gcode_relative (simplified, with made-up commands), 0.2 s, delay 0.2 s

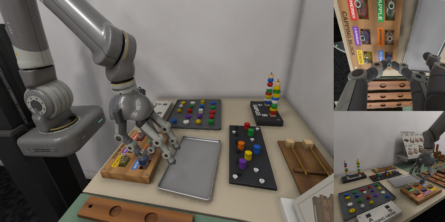R 430 -131 81, 6 -1 -100, 99 -11 6, 6, tips 0 -16 175, 30 94 176, 0 14 177, -30 95 176. Base. Camera 606 -521 391, -20 88 -43, 98 17 -11

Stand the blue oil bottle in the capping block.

G91 G1 X0.1 Y-0.1 Z-7.5 A0.0 B0.0 C0.0 S0.0
